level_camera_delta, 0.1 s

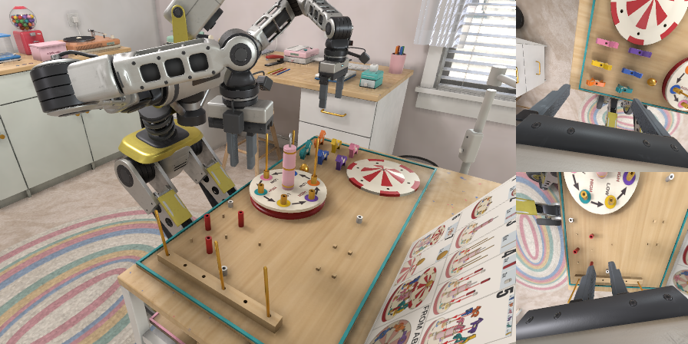R -29 318 600, 2 100 2, 95 -1 -32, 24. L 231 342 1063, 0 100 0, -56 0 -83, 110. Base. Camera 527, 0 50 87, 100 0 0

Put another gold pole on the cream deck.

R488510451500516499500 L500500500 B500500500
